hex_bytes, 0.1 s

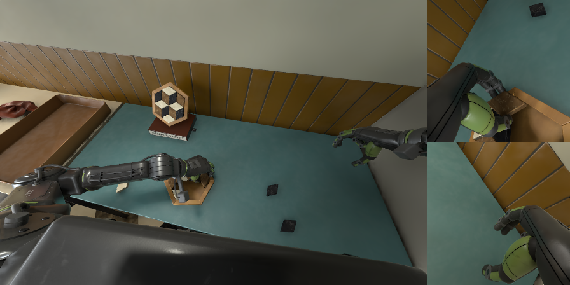R 444 408 249, 0 100 -1, -23 1 97, 61, tips 15 9 124, 24 84 126, 7 85 125, -10 40 66, -21 39 59. L -41 569 231, 7 100 4, -86 9 -51, 35, tips 15 -21 124, 24 -71 125, 6 -71 125, -10 -43 56, -22 -42 51. Base. Head 7 54. Camera 624, 0 81 58, 100 0 0

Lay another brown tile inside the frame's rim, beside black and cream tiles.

8008008008008008005DF8008008008008008008008008008008008008008008007FB80D82581580D7DECBE800800800800800800800800800800800800800800800800800800800800
